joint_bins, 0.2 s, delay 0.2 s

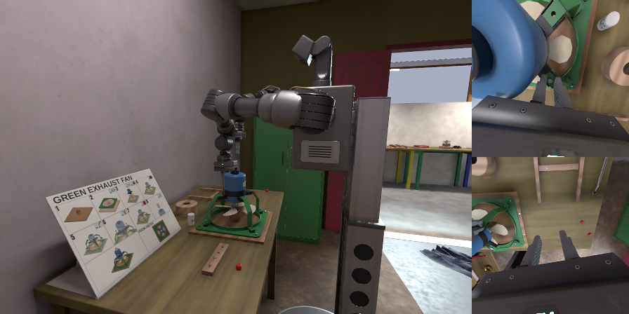R joints 122 39 -122 112 -71 19 -37, 496 -299 301, 0 0 -100, 27 -96 0, 36. L joints 98 -14 -114 78 -71 20 85, 460 -47 163, -12 10 -99, 98 -11 -13, 16. Torso joints 788. Base. Camera 51 950 459, 34 -93 -14, -94 -34 0

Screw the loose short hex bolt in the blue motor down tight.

128 128 128 128 128 128 128 84 126 128 130 126 125 127 212 36 129 128 128 128
